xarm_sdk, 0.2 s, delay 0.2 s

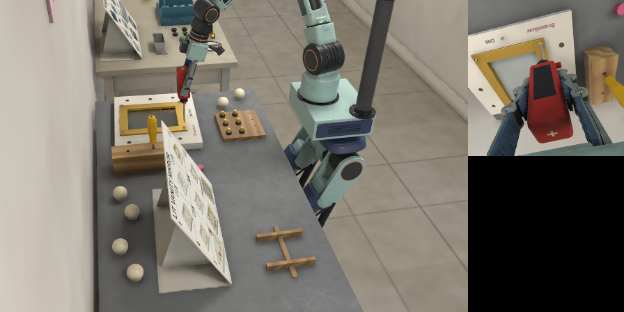R 495 -86 208, 28 0 -96, -1 100 0, 41. Base. Camera 698 1521 1109, -19 -78 -59, -98 21 3
arm.set_servo_cartesian([494.5, -86.3, 208.2, 179.9, 16.3, -179.4])
arm.set_gripper_position(253)
base.move(0.0, 0.0, 0.0)

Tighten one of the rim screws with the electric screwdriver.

arm.set_servo_cartesian([494.1, -86.7, 205.8, 180.0, 16.2, -179.4])
arm.set_gripper_position(195)
